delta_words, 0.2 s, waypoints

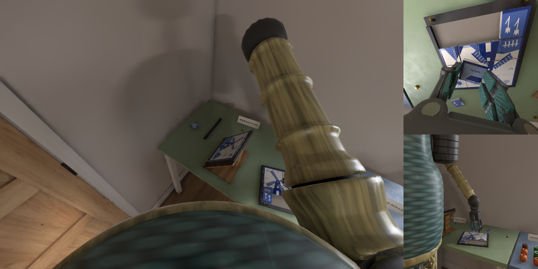R 448 790 342, 17 96 20, -75 0 66, 49. Camera 882, 0 77 64, 100 0 0

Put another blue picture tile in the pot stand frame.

R right 12 down 10 near 52 ccw 16 close 6
